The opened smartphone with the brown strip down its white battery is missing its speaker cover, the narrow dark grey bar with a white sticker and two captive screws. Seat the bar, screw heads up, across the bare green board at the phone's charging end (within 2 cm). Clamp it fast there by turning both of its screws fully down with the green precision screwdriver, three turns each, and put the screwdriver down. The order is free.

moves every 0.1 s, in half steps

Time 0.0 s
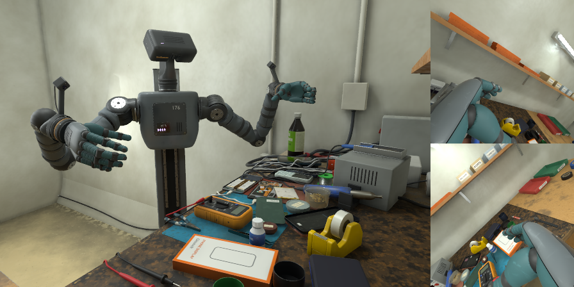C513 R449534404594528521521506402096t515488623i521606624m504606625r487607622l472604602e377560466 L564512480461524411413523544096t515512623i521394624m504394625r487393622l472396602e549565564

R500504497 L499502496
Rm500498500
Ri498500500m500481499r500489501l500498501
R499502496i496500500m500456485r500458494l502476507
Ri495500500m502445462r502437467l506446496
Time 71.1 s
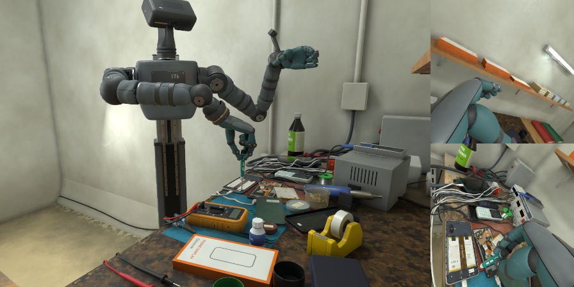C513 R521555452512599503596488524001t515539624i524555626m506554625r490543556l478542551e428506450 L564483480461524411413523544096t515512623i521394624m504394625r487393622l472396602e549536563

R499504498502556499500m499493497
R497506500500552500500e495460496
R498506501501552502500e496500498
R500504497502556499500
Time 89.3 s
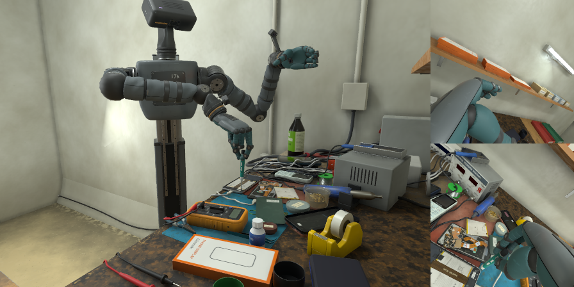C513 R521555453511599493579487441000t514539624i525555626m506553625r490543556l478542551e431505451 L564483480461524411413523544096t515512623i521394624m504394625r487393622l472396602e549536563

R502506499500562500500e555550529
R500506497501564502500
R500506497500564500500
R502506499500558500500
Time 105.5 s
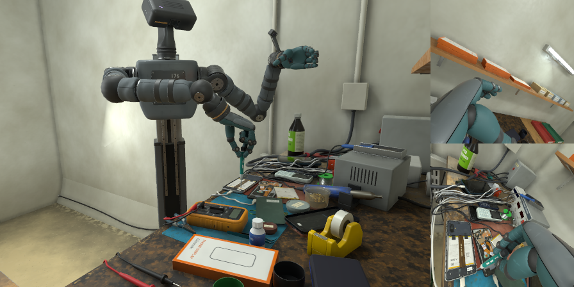C513 R521552451510599504596489527001t514539624i525555626m506553625r490543556l478542551e429504450 L564483480461524411413523544096t515512623i521394624m504394625r487393622l472396602e549536563

R498502501500556497500t502513496i497492497
R498502501502552499500t502514495i497491497m500493497e490432500
R500502503503550500500e500460503
R498502501503552500500i498490496e504486502
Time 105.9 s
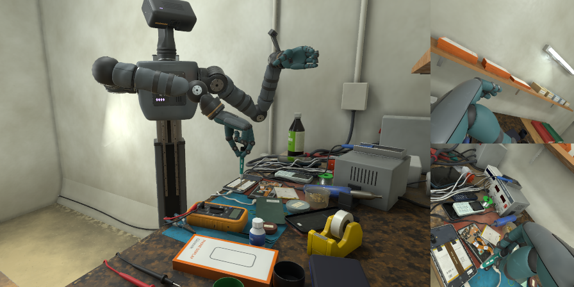C513 R520552452512599499599488489000t515539624i524556626m506553625r490543556l478542551e426493449 L564483480461524411413523544096t515512623i521394624m504394625r487393622l472396602e549536563

R499500498500556500500
R500500497499560498500
R503500498499562498500e534512509
R504500499499562498500e540538510
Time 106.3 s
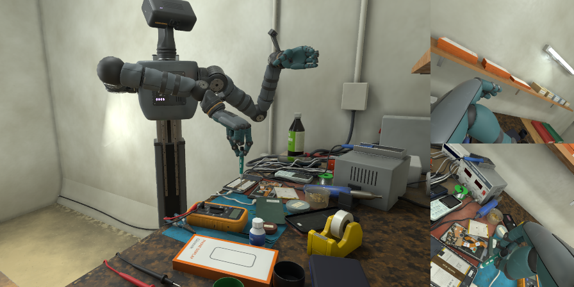C513 R520552452510599493585488448000t515539624i525555626m506553625r490543556l478542551e430494450 L564483480461524411413523544096t515512623i521394624m504394625r487393622l472396602e549536563

R503502500500562500500e548554516
R500502500500562500500e553550523
R500502500500562500500
R500502500500562500500t501513495i497492497m499494497
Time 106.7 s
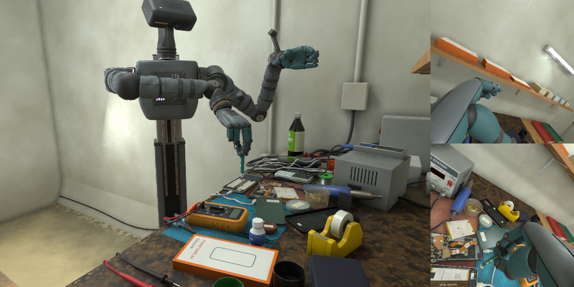C513 R521552453507599489552487415000t515539624i525555626m506553625r490543556l478542551e440504454 L564483480461524411413523544096t515512623i521394624m504394625r487393622l472396602e549536563

R500504500500554500500t500509497i497493498m499496498
R499504498500530500500
hold
hold
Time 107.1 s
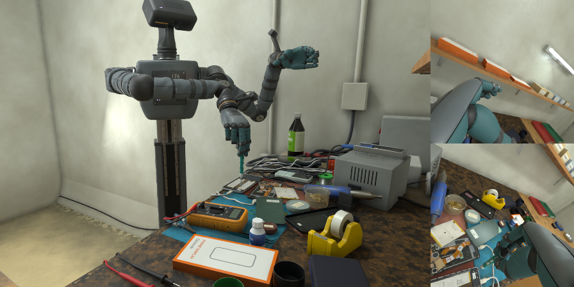C513 R521552453504599488529487405001t515539624i524556626m505553625r490543556l478542551e447505459 L564483480461524411413523544096t515512623i521394624m504394625r487393622l472396602e549536563

hold
hold
hold
R500502500
R498502501
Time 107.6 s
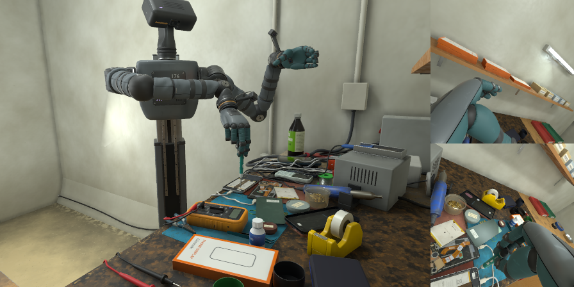C513 R521552453504599488529487405001t515539624i524556626m505553625r490543556l478542551e447505459 L564483480461524411413523544096t515512623i521394624m504394625r487393622l472396602e549536563

R497502500500502500500
hold
hold
R500494497
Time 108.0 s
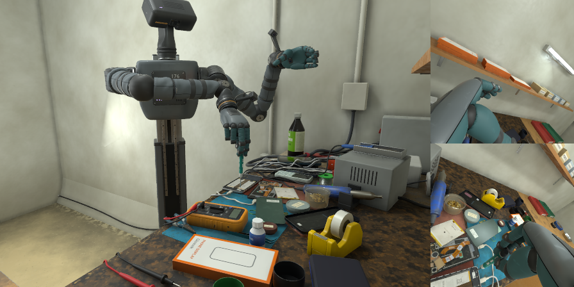C513 R520552454504599488528487405001t515539624i524556626m505553625r490543556l478542551e447505459 L564483480461524411413523544096t515512623i521394624m504394625r487393622l472396602e549536563

R500488497500492500500
R496502495500460500500
R495522494502426499500e429522463
R494520492502410499500t500510497i498492497e417524463
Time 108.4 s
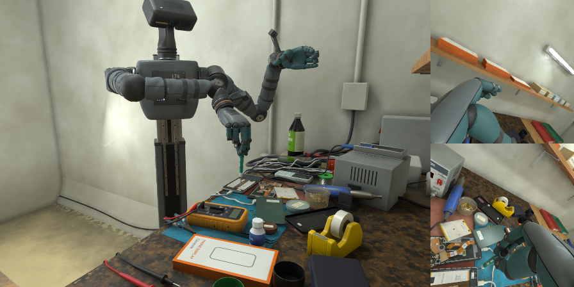C513 R520552453507599489554487417001t515539624i524556626m505553625r490543556l478542551e439507454 L564483481461524411413523544096t515512623i521394624m504394625r487393622l472396602e549536563

R497508492502408499500t500511496m500495497e423508471
R498504494500412500500t500513495i498491496m500494497e439490479
R499502496500418500500t500514495
R501502494502426499500
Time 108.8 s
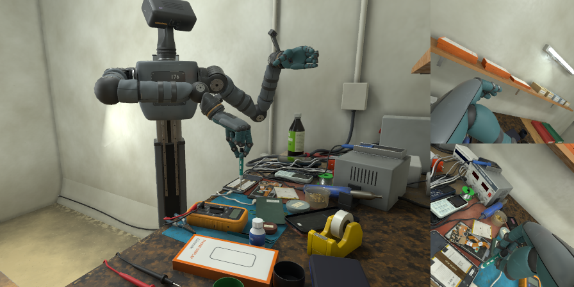C513 R520553453511599496594488468000t514539624i525555626m505553625r490543556l478542551e425506449 L564483480461524411413523544096t515512623i521394624m504394625r487393622l472396602e549536563

R501500492502436499500
R501502492500440500500
R501502492500438500500
R502502493500436500500
